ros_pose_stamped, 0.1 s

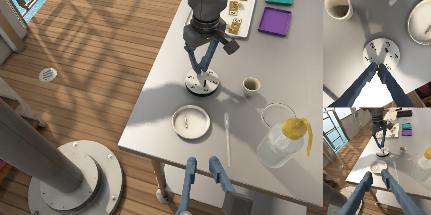R 628 -238 192, 0 87 -50, 100 0 0, 22. L 665 111 46, 0 0 -100, -90 -44 1, 3. Camera 579 -375 640, -5 51 -86, 100 -1 -6
right_pose: {position: {x: 0.6283, y: -0.2379, z: 0.1924}, orientation: {x: -0.612, y: -0.612, z: -0.355, w: 0.355}}
right_gripper: {position: 0.0220}
left_pose: {position: {x: 0.6650, y: 0.1106, z: 0.0460}, orientation: {x: 0.848, y: -0.529, z: -0.001, w: 0.003}}
left_gripper: {position: 0.0034}

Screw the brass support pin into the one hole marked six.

right_pose: {position: {x: 0.6283, y: -0.2381, z: 0.1923}, orientation: {x: -0.612, y: -0.612, z: -0.355, w: 0.355}}
left_pose: {position: {x: 0.6649, y: 0.1104, z: 0.0461}, orientation: {x: 0.630, y: -0.777, z: -0.002, w: 0.002}}
left_gripper: {position: 0.0000}
